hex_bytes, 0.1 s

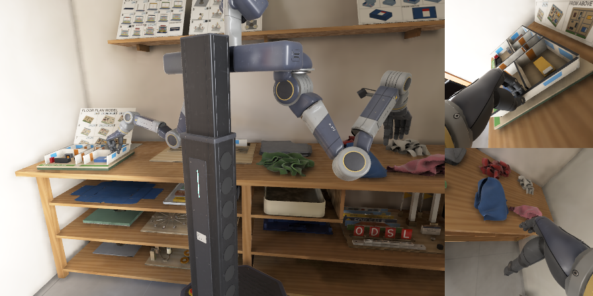R 600 254 986, 0 100 0, 65 0 76, 96, tips 15 -12 123, 21 106 124, 4 106 125, -13 107 122, -28 104 102. L -610 409 1510, -9 99 5, 98 10 -18, 1, tips 14 -37 125, 23 -54 125, 6 -53 125, -10 -43 56, -22 -41 51. Base. Camera 477, -1 26 97, 100 3 0

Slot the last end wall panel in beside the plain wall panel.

8067FE7FC8008008000008008008008008008008008008008008008008008008008017EC81A7C87F77FDFFF800800800800800800800800800800800800800800800800800800
